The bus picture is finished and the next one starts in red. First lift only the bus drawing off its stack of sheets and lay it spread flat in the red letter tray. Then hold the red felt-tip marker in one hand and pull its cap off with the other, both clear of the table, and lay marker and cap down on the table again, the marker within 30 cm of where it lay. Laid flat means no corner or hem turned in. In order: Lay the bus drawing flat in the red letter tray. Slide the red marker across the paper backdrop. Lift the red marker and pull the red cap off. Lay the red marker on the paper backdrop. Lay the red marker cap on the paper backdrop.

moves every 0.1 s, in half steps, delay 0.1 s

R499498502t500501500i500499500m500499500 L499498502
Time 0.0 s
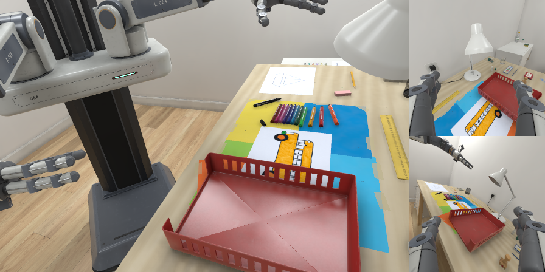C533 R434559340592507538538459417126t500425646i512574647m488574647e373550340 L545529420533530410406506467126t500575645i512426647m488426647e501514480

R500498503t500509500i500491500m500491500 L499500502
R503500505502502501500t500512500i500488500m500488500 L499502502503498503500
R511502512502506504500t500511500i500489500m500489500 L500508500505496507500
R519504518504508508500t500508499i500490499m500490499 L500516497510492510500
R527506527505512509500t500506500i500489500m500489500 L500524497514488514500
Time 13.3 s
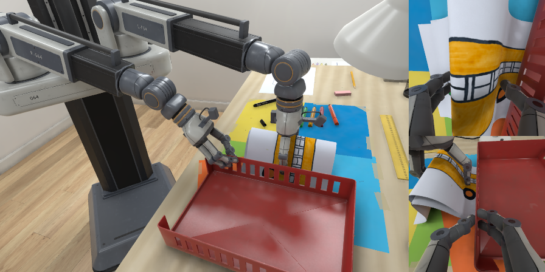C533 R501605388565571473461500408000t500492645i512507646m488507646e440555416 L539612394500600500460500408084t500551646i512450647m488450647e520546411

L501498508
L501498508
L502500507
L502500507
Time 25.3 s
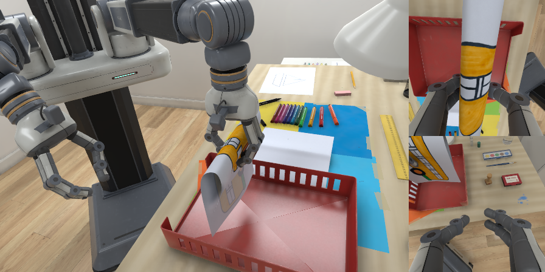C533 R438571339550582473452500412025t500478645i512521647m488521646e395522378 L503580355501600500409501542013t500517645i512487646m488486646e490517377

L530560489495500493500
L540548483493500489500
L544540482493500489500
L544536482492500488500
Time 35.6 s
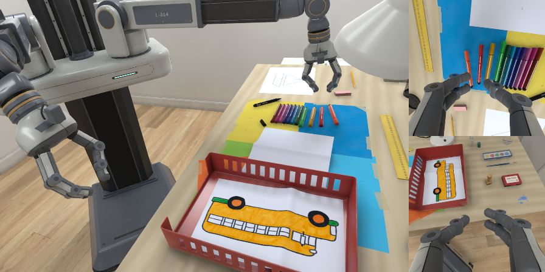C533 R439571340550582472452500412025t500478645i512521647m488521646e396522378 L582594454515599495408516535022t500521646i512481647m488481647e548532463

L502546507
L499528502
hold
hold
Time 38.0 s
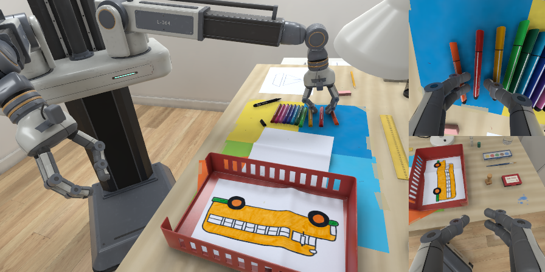C533 R439571340550582472452500412025t500478645i512521647m488521646e396522378 L583615456515599496408516535022t500520646i512481647m488481647e550549465

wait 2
Lt500496500i500504500m500504500
Lt500495500i500505500m500505500
Lt500495500i500505500m500505500
Lt500495500i500506500m500505500
Lt500495500i500505500m500505500
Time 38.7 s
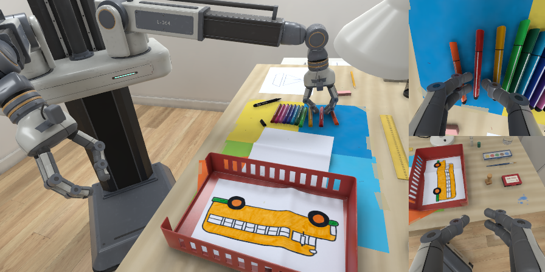C533 R439571340550582472452500412025t500478645i512521647m488521646e396522378 L584615456515599496408516535014t500516645i512485647m488485647e550549465

Lt500498499i500502499m500502499
Lt500495498i500504498m500504498
Lt500499500i500502500m500501500
Lt500496499i500504499m500503499
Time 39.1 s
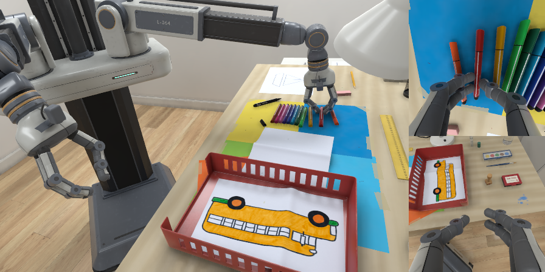C533 R439571340550582472452500412025t500478645i512521647m488521646e396522378 L584615456515599496408516535005t500512645i512489646m488489646e550549465

Lt500496499m500503499
L497498500
hold
Li500504499
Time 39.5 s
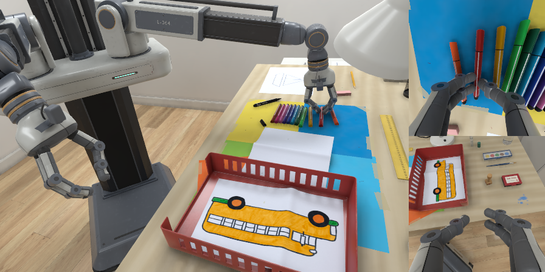C533 R439571340550582472452500412025t500478645i512521647m488521646e396522378 L583615456515599496408516535002t500510645i512491646m488491646e550549465

hold
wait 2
L500498503
L502498510
L508498522
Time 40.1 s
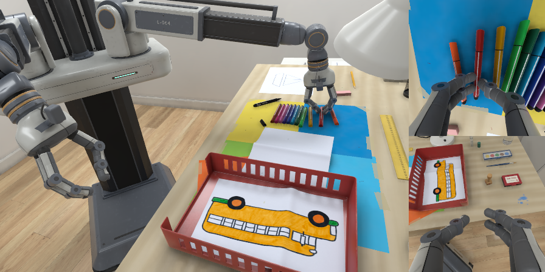C533 R439571340550582472452500412025t500478645i512521647m488521646e396522378 L583615456515599496408516535002t500510645i512491646m488491646e550549465

L514498540
L521498556503500500500
L523498566
L522498567
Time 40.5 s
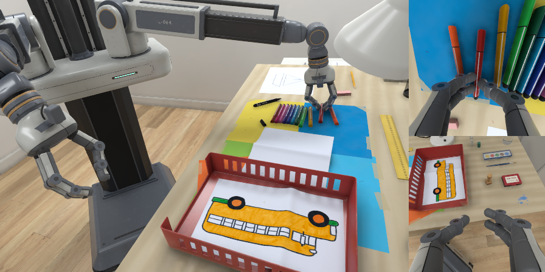C533 R439571340550582472452500412025t500478645i512521647m488521646e396522378 L586615463515599496408516535002t500510645i512491646m488490646e553549470

L516498562500492500500
L508498556500482500500
L497498542497472500500
L489498532496466499500
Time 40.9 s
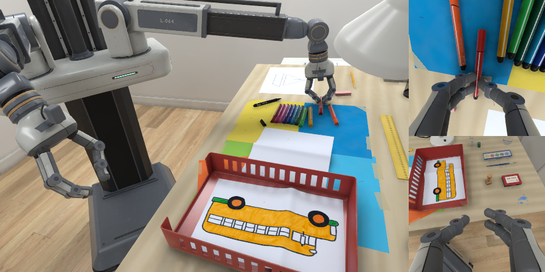C533 R439571340550582472452500412025t500478645i512521647m488521646e396522378 L590615476515599498406515530002t500510645i512491646m488490646e556549480

L485498524494466501500
L486498520496470502500
L491498514497478500500
L494498508498486499500
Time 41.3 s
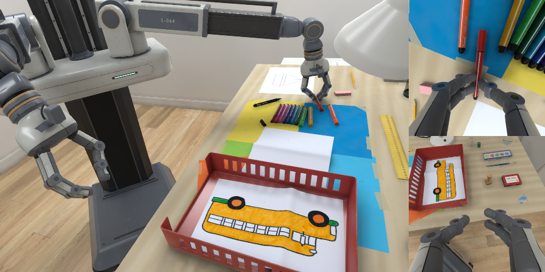C533 R439571340550582472452500412025t500478645i512521647m488521646e396522378 L588615481515599498401515507002t500510645i512491646m488491646e554549485

L496498505
hold
hold
hold
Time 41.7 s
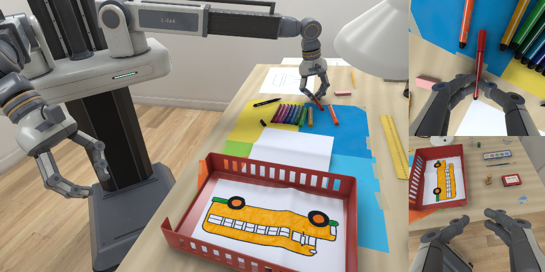C533 R439571340550582472452500412025t500478645i512521647m488521646e396522378 L587615482516599498401516501002t500510645i512491646m488491646e553549486

Lt500498499i500502499m500501500
Lt500501500i500501500m500501500
Lt500502500i500498500m500498500
Lt500503500i500497500m500497500
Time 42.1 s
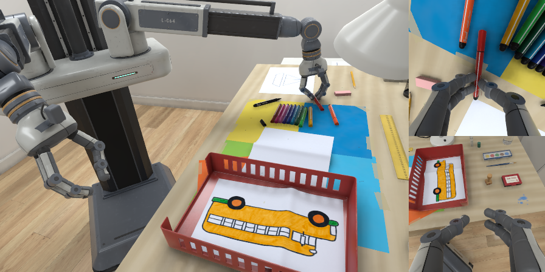C533 R439571340550582472452500412025t500478645i512521647m488521646e396522378 L587615482516599498401516501003t500511645i512491646m488490646e553549486

Lt500504500i500496500m500495500
L497496500t500508500i500491500m500492500
hold
Lt500506501m500495501
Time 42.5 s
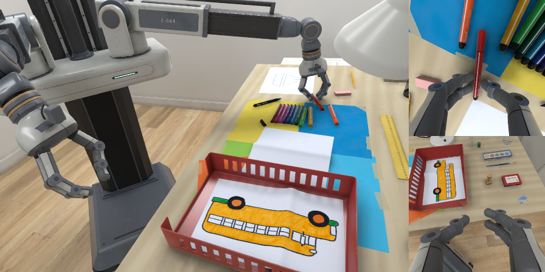C533 R439571340550582472452500412025t500478645i512521647m488521646e396522378 L587615482516599498401516501015t500517645i512485646m488484646e553549486

Li500497500m500497501
hold
L500494500
L500490500
L499482502500500503500
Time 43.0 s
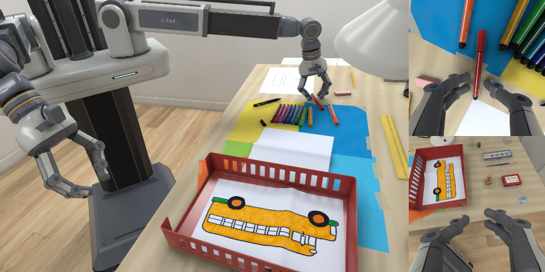C533 R439571340550582472452500412025t500478645i512521647m488521646e396522378 L587615482516599498401516501023t500521646i512481646m488481647e553549486

L499474502501502508500
L502472501501504514500
L502478501502504520500
L502484501503504518500
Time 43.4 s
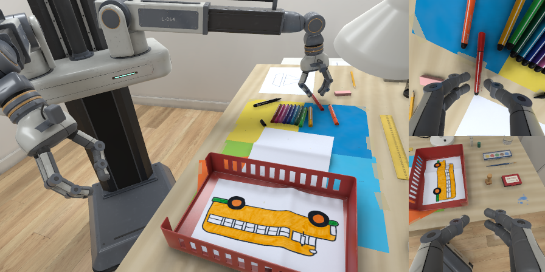C533 R439571340550582472452500412025t500478645i512521647m488521646e396522378 L587611482511599499401511502023t500521646i512481646m488481647e556546485

L502490501501504514500
L500494500501502508500
hold
hold
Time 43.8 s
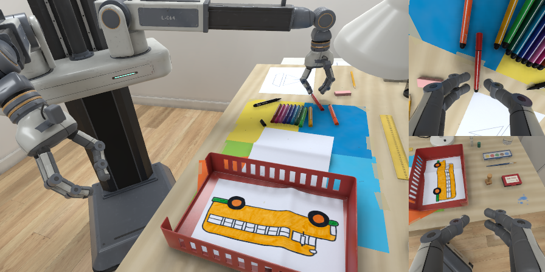C533 R439571340550582472452500412025t500478645i512521647m488521646e396522378 L588609482500600500400500505023t500521646i512481646m488481647e562544485

Li500499500m500499500
Lt500508503i500492503m500492503
Lt500521505i500475505m500476505
Lt500543503i500460503m500458503
Lt500546497i500459498m500455497
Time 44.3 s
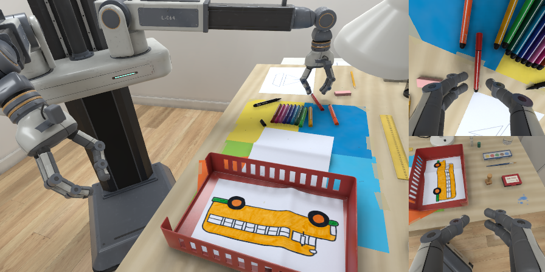C533 R439571340550582472452500412025t500478645i512521647m488521646e396522378 L588609482500600500400500505040t500529649i512472650m488472650e562544485

Li500470496m500467495
Lt500517495i500482495
hold
hold
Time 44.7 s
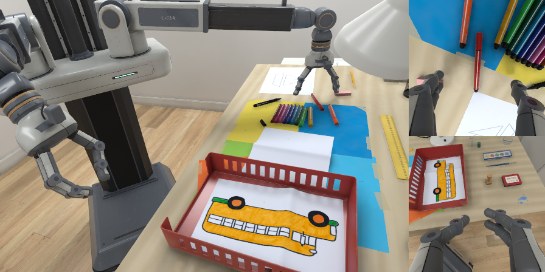C533 R439571340550582472452500412025t500478645i512521647m488521646e396522378 L587609482500600500400500505126t500573646i512431648m488428648e562544485

R502498504503502500500 Lt500496500i500503500m500504500
R508498509504502498500 Lt500488500i500512500m500512499
R518498520505502497500 Li500512500
R527500530509504495500 Lt500490499i500511500m500510499
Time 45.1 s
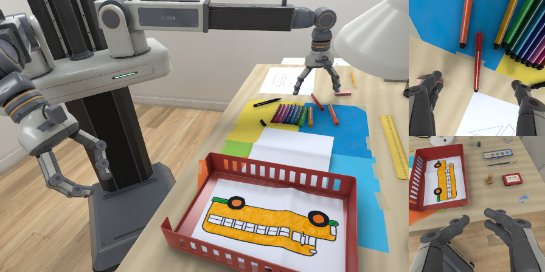C533 R440571340550582473451501413025t500478645i512521647m488521646e396522378 L587609482500600500400500505121t500570646i512432647m488432648e562544485

R539500540514506493500 L499498502t500493500i500511500m500511500
R549500548516506493500 Lt500494500i500512500m500512500
R555500556518506491500 Lt500494500i500511500m500512500
R558500558519508490500 L497498500t500494500i500511497m500512498
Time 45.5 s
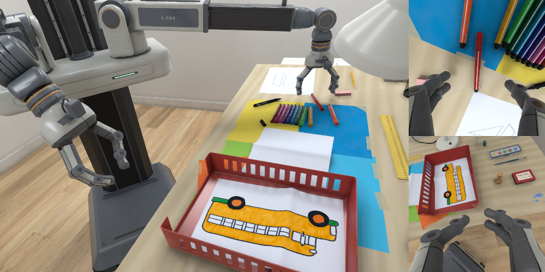C533 R447572348553582478449511415025t500478645i512521647m488521646e401522382 L588609482500600500400500505095t500559646i512447647m488446647e563544485

R560500560520508488500 Lt500493500i500512492m500512493
R558500558522508489500 L498500499t500492500i500513487m500513488
R558502558520508491500 Lt500491498i500512487m500512486
R558502558519508490500 L499500502t500491494i500511491m500511490
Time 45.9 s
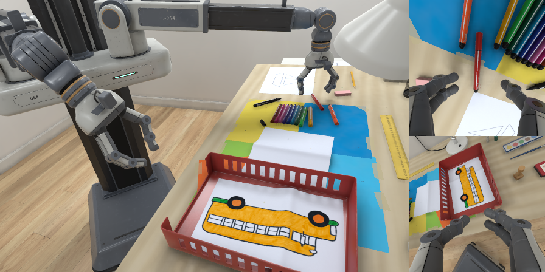C533 R460572360558581486445526421025t500478645i512521647m488521646e409523388 L587609482500600500400500505071t500551646i512463639m488462640e562544485

R558502558519508490500 Lt500490491i500510496m500510495
R558500558520508488500 L499500502t500490489i500509499m500509499
R558500558519508490500 Lt500488489i500505500m500505500
R557500560519506490500 L497500500t500490492i500505500m500505500
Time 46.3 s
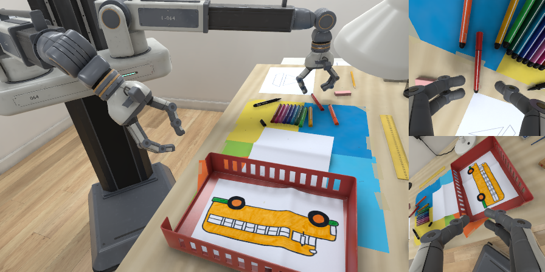C533 R472573372562578494443540428025t500478645i512521647m488521646e417525394 L588610482500600500400500505046t500538637i512475631m488475631e563545485

R557500560520506491500 Lt500492496m500504500
R558500558522508489500 L497500500t500494499
R558502558520508488500 Lt500495500
R557502560520508488500
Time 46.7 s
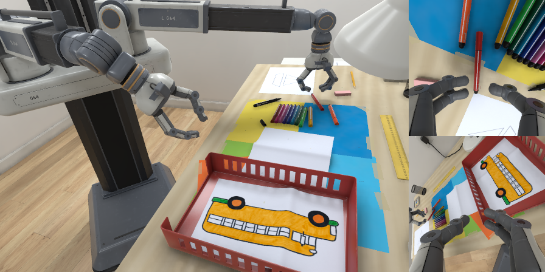C533 R485573384567574501442553438025t500478645i512521647m488521646e425528400 L587611482500600500400500505030t500527629i512480631m488480631e562545485

R558500558519508490500 L498498499t500495499i500503499m500502499
R558500558519508490500 Lt500499500i500501500m500501500
R558500558520508491500 Lt500497499i500503499m500503499
R557502560520508491500 Lt500498500i500499500m500499500
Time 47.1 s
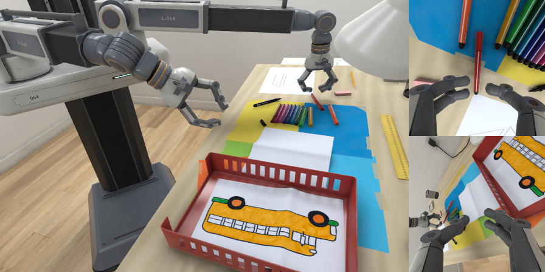C533 R497574396573568507443565450025t500478645i512521647m488521646e433531406 L588611482500600500400500505023t500522629i512482630m488482630e562546485

R557500560520508488500
R557500560520508488500 L499498502
R558500558519508490500
R558502558519506490500
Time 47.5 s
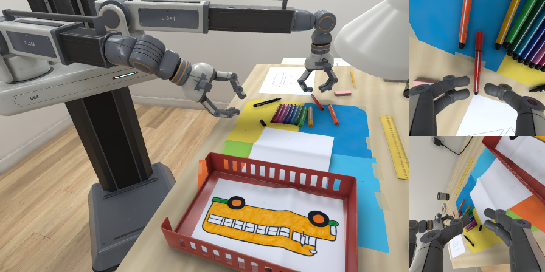C533 R510575408578562512445575463025t500478645i512521647m488521646e441535414 L588611482500600500400500505022t500520629i512481630m488481630e563546485

R558502558519506490500 L497500500
R557502560519508490500 L497504500
R555500559519508490500 L497506500
R552500553519508490500 L498508499
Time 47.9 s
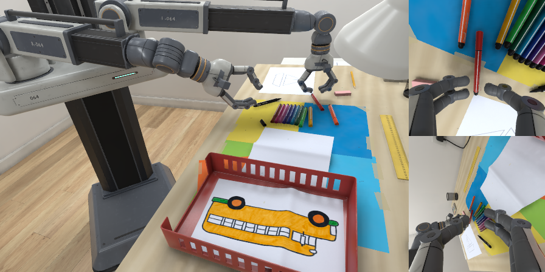C533 R522576420582555515449583476025t500478645i512521647m488521646e450539421 L587612482500600500400500505022t500520629i512481630m488481630e562546485

R544500544515506491500 L498508499
R533500535512504495500 L497508500
R521498525508504496500 L499506502
R511498515505502497500 L499506502
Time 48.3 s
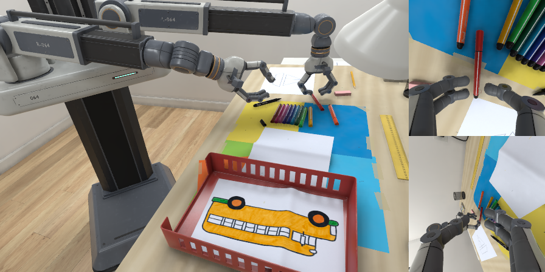C533 R532576430586549517453587488025t500478645i512521647m488521646e456543428 L587614482500600500400500505022t500520629i512481630m488481630e562548485

R504498508
hold
hold
R498496499
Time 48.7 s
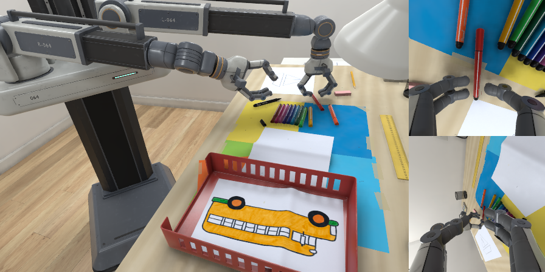C533 R534576432586547518454588491025t500478645i512521647m488521646e458544429 L588615482500600500400500505022t500520629i512481630m488481630e563549485

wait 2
L498506499
L498514499
L498516499
L500512500500502500500
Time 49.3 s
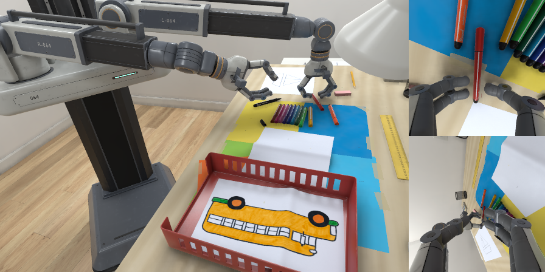C533 R534576432586547518454588491025t500478645i512521647m488521646e458543429 L587618482500600500400500505022t500520629i512481630m488481630e563551485

L500510500
L499508502
L497504500
hold
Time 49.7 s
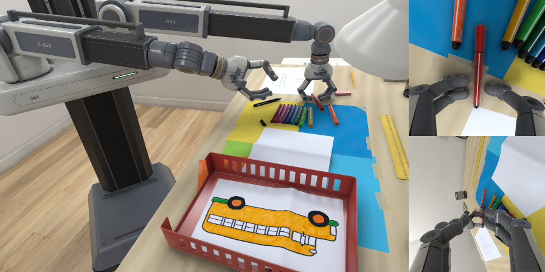C533 R534576432586547518454588491025t500478645i512521647m488521646e458543429 L588620482500600500400500505022t500520629i512481630m488481630e563553485

hold
Lt500496500i500505500m500505500
L497500500
Lt500496500
Lt500497500i500505500m500504500
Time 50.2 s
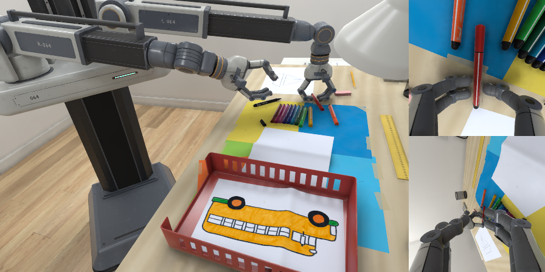C533 R534576432586547518454588491025t500478645i512521647m488521646e458543429 L588620482500600500400500505015t500517629i512485630m488484630e563553485

Lm500504501
Lt500497501i500504501m500504501
Lt500497501i500504501m500504501
Lt500501500i500500501m500501500
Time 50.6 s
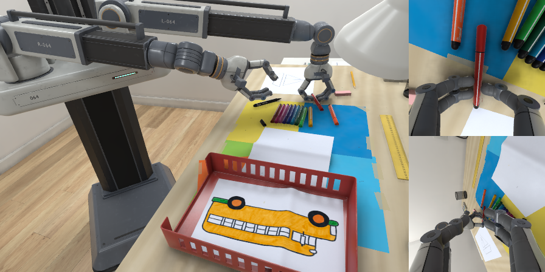C533 R534576432586547518454588491025t500478645i512521647m488521646e458543429 L588620482500600500400500505009t500514629i512488631m488488631e563553485

Lt500499499i500501499m500501499
Lt500498498i500502498m500502498
L497498500t500496499i500503499m500503499
L499492502t500497499
L499486502
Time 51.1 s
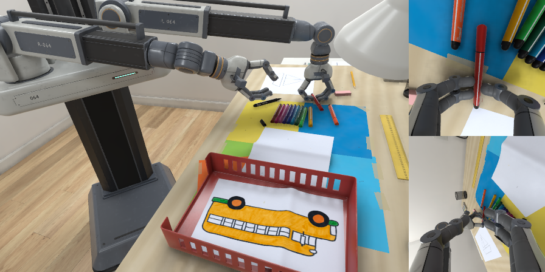C533 R534576432586547518454588491025t500478645i512521647m488521646e458543429 L588620482500600500400500505008t500514629i512489630m488489630e563553485

L498480499
L498472499
L498468499
L499472502
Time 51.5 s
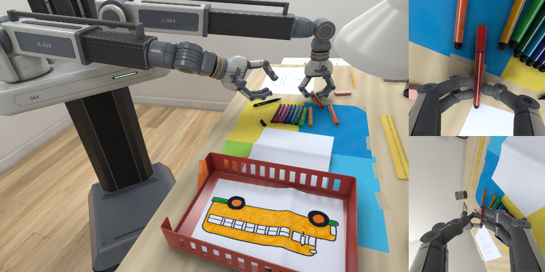C533 R534576432586547518454588491025t500478645i512521647m488521646e458543429 L588616482500600500400500505008t500514629i512489631m488489631e563551484

L499478502
hold
hold
L497496500
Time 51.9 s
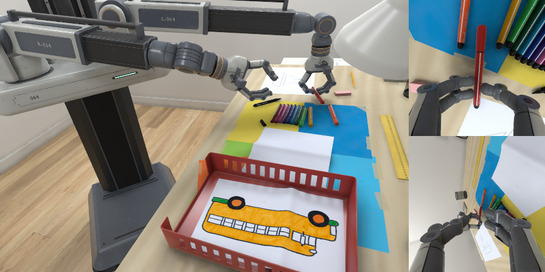C533 R534576432586547518454588491025t500478645i512521647m488521646e458543429 L588613482500600500400500505008t500514629i512489631m488489631e563547485

hold
Lt500497498i500503498
R500498503 L498488499
R502500504 L498476499
R506502508 L494456498500498500500
R512504510 L485440493500496503500
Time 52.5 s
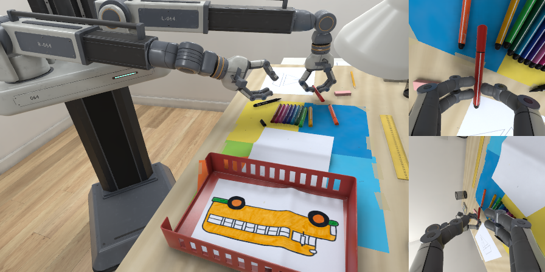C533 R535576432586547518454588491025t500478645i512521647m488521646e458544429 L588610482500600500400500505008t500514629i512489630m488489631e563546484

R519506515 L467432480500494510500t500497499
R522510518 L451432468498490519500
R527512524 L433446458498484524500
R532514527 L423460452498482527500
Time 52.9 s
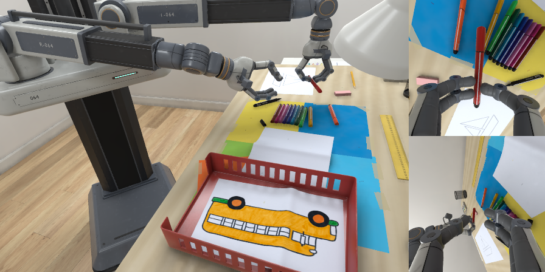C533 R539578435586547518454588491025t500478645i512521647m488521646e462545431 L580598477491600499400491500007t500514629i512490630m488490630e561535482

R534516528 L417472447499482530500t500496498i500503499m500503499
R532516527 L421476448497482529500
R529514524 L429480454497484526500t500495497i500504498m500504498
R525512520 L440482463498486522500t500494497i500505498
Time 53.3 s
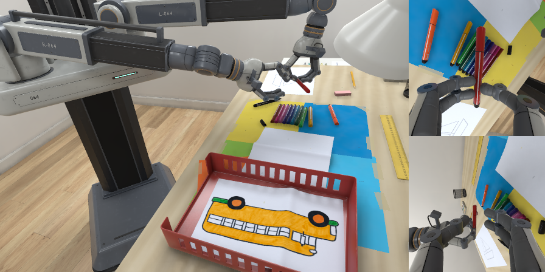C533 R546582441586547518454588491025t500478645i512521647m488521646e469548436 L564592467473596495405472487007t500514629i512490630m488490631e556532475

R519508518 L458488473499490517500m500505498
R515506513 L474492484t500493496i500506497m500505497
R511502509 L488494493499498504500
R505500507 Lt500492496i500507497m500506497
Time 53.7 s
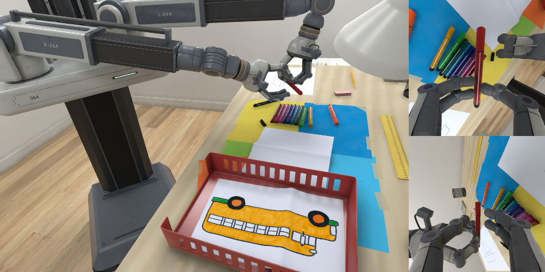C533 R550585444586547518454588491025t500478645i512521647m488521646e473551439 L556590462464593493409463482006t500513630i512490631m488490631e553532471

R500498503
L499498502
Lt500491494
hold
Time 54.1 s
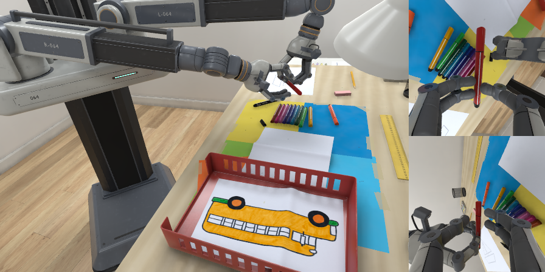C533 R551585444586547518454588491025t500478645i512521647m488521646e474551439 L556590462463593493409463482006t500513630i512490631m488490631e553531471

R500498500
R504502495500502500500
R509506492
R516512493
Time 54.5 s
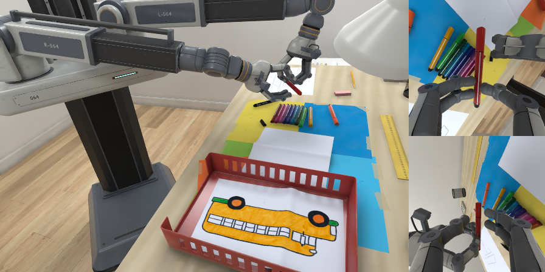C533 R552585444587547517454588491025t500478645i512521647m488521646e475551439 L556590462463593493409463482006t500513630i512490631m488490631e553532471

R522514495498502499500
R521512499
R516508503
R509502502
